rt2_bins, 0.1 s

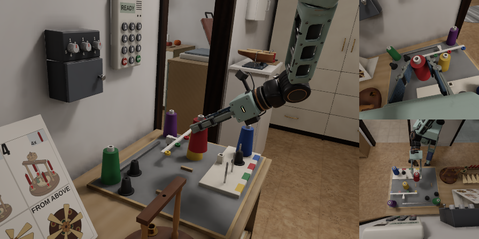R 561 122 185, 75 33 -57, 39 -92 0, 44. Base. Camera 4 717 499, 69 -63 -35, -65 -76 8

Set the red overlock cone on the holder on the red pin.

0 123 110 132 128 127 126 190 128 128 128
